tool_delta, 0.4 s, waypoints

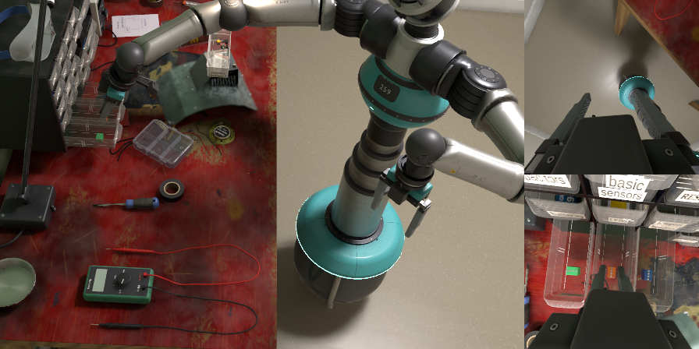R -322 1182 1081, -41 91 1, 1 0 100, 21. L 354 1028 698, 0 100 0, -70 0 72, 80. Camera 1274, 6 79 61, 100 -8 0

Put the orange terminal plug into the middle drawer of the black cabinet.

R505500455501500500500 L500500500500500500500
